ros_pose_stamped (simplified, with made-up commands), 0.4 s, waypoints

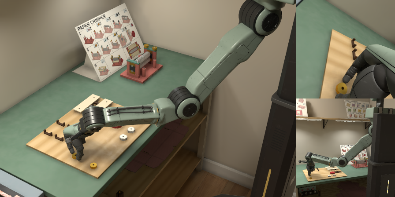R 508 525 33, 0 0 -100, 97 -23 0, 15, tips 20 33 148, 20 80 150, 8 53 90, -13 48 79. Base. Camera -439 1326 1099, 50 -67 -55, -79 -62 3
pose: {position: {x: 0.5082, y: 0.5246, z: 0.0333}, orientation: {x: 0.785, y: 0.620, z: -0.002, w: 0.000}}
gripper: {position: 0.0148}
thumb: {thumb_x: 0.0197, thumb_y: 0.0326, thumb_z: 0.1485}
index: {index_x: 0.0204, index_y: 0.0803, index_z: 0.1498}
middle: {middle_x: 0.0083, middle_y: 0.0527, middle_z: 0.0895}
ring: {ring_x: -0.0134, ring_y: 0.0485, ring_z: 0.0793}
base: {forward: 0.0000, left: 0.0000, turn_left: 0.000}

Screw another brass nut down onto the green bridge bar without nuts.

pose: {position: {x: 0.5079, y: 0.5248, z: 0.0296}, orientation: {x: 0.785, y: 0.620, z: 0.000, w: -0.001}}
gripper: {position: 0.0106}
thumb: {thumb_x: 0.0188, thumb_y: 0.0339, thumb_z: 0.1486}
index: {index_x: 0.0209, index_y: 0.0755, index_z: 0.1500}
middle: {middle_x: 0.0083, middle_y: 0.0527, middle_z: 0.0896}
ring: {ring_x: -0.0134, ring_y: 0.0484, ring_z: 0.0789}
base: {forward: -0.0001, left: 0.0000, turn_left: 0.000}
